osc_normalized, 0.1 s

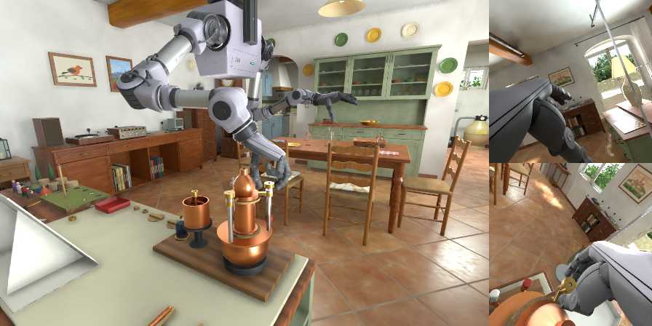R 400 -417 262, -1 -1 -100, 83 56 -1, 30, tips 15 24 125, 22 69 125, 5 69 125, -11 40 64, -27 37 58. L 456 248 426, 66 -26 -71, -75 -13 -65, 96, tips 15 12 123, 26 -105 124, 5 -106 125, -16 -106 122, -40 -102 103. Base. Camera 658 -949 467, -51 82 -25, 85 53 -1

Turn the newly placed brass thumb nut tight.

[0.001, 0.000, 0.003, 0.003, -0.010, 0.341, 0.37, 0.000, 0.000, 0.000, 0.000, 0.000, 0.000, 0.000, 0.000, 0.000, 0.000, 0.000, 0.000, 0.000, 0.000, 0.011, 0.000, 0.000, 0.000, 0.000, 0.000, 0.000, -1.00, 0.000, 0.000, 0.000, 0.000, 0.000, 0.000, 0.000, 0.000, 0.000, 0.000, 0.000, 0.000, 0.000, 0.000, 0.000, 0.000, 0.000, 0.000]
